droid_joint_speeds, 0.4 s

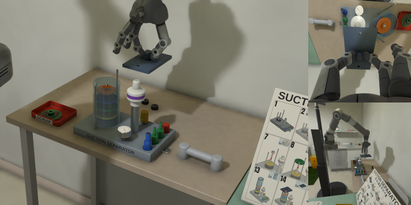R joints 71 43 46 99 -55 63 -102, 505 -350 277, 1 -1 -100, 26 96 -1, 17, tips 0 -22 175, 30 97 176, 0 18 178, -30 95 176. Torso joints 929. Base. Camera -742 -644 782, 86 18 -47, 24 -97 6

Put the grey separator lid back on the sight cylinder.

[0.11, -0.31, 0.20, 0.65, 0.09, -0.34, 0.46, 0.98, 0.000, 0.000, 0.000, 0.000, 0.000, 0.000, 0.000, 0.000, 0.000, 0.000, 0.000, 0.000, 0.003, 0.000, 0.000, 0.000]
